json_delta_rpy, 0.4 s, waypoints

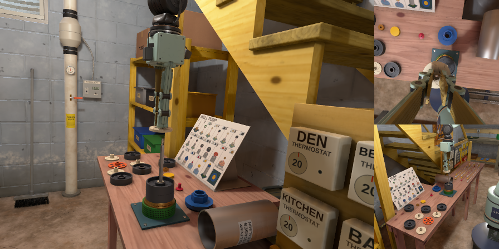R 213 -510 287, 2 -1 -100, -100 0 -2, 16. Camera -472 -287 386, 90 -41 -15, -40 -91 7

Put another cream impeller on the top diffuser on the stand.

{"arm": {"position": {"x": -37.1, "y": 4.1, "z": -10.1}, "rotation": {"roll": 0.3, "pitch": 1.2, "yaw": 0.5}, "grip": 0.05}}
